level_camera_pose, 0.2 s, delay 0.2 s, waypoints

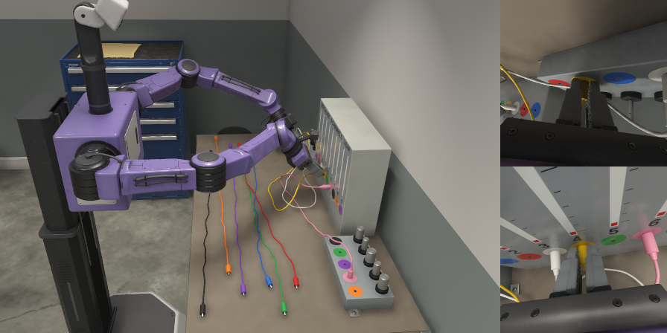R 245 737 1269, 70 70 12, 8 9 -99, 12. L 204 774 1539, 57 71 -41, 58 1 81, 12. Base. Camera 1684, 1 50 87, 100 -2 0
R561684567570570512508509401012 L551693635557571459558501581012 B500500500

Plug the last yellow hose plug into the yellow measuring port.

R561684567570570512508509401020 L551693635556572459558501581020 B499500500
